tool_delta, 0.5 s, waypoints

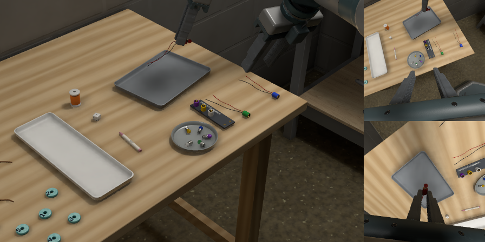R 7 821 1434, -30 95 -4, 13 0 -99, 13. L 174 693 1112, -31 89 32, 85 10 53, 50. Camera 956, 1 61 79, 100 -1 0

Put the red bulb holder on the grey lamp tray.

R516500572500500500496 L500500500500500500500
